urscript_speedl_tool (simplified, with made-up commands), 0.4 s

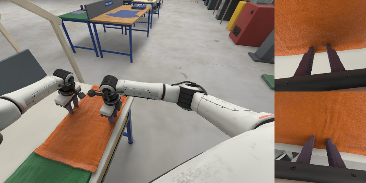R -132 546 322, -10 99 3, 26 0 97, 34. L -376 543 387, -25 97 7, -26 0 -97, 36. Base. Head -24 46. Camera 1363, 0 72 70, 100 0 0

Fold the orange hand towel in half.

right: speedl(in_tool([0.000, 0.000, 0.000, 0.00, 0.00, 0.00]), a=5)
right: rq_move(192)
left: speedl(in_tool([-0.001, -0.001, 0.006, 0.00, 0.00, 0.00]), a=5)
left: rq_move(193)
set_base([0.000, 0.000, 0.000])
set_head([0.00, 0.00])
